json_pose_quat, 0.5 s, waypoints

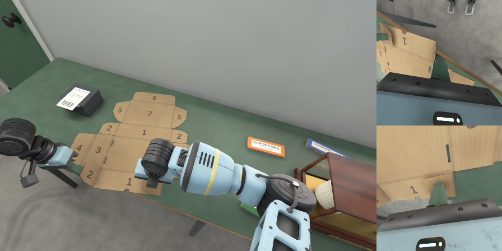R 349 -114 880, 3 17 -98, -9 -98 -17, 0. L 358 121 914, -4 -37 -93, 8 92 -37, 0. Base. Camera 138 -201 1500, 59 -4 -80, 2 -100 6
{"right": {"position": [0.349, -0.114, 0.880], "rotation": [0.087, -0.995, 0.044, -0.009], "gripper": 0.000}, "left": {"position": [0.358, 0.121, 0.914], "rotation": [0.013, -0.041, -0.981, 0.190], "gripper": 0.000}, "base": [0.000, 0.000, 0.000]}

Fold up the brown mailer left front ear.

{"right": {"position": [0.348, -0.113, 0.876], "rotation": [0.089, -0.995, 0.045, -0.008]}, "left": {"position": [0.353, 0.063, 0.902], "rotation": [0.009, -0.042, -0.991, 0.126]}}
